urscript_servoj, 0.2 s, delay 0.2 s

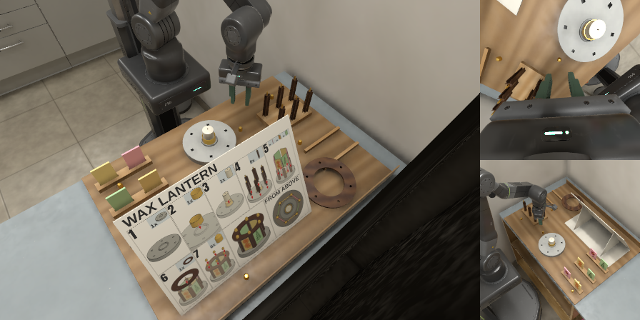R joints -17 24 103 0 54 65, 450 50 150, 0 0 -100, -74 -68 0, 32. Torso joints 462. Base. Camera 944 -339 760, -44 35 -83, 61 79 1
servoj([-0.2972, 0.4113, 1.7929, -0.0057, 0.9343, 1.1303])
rq_move(181)
set_torso([0.462])
set_base([0.000, 0.000, 0.0000])

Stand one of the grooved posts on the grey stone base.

servoj([-0.4880, 0.4337, 1.6793, 0.0051, 1.0257, 1.9770])
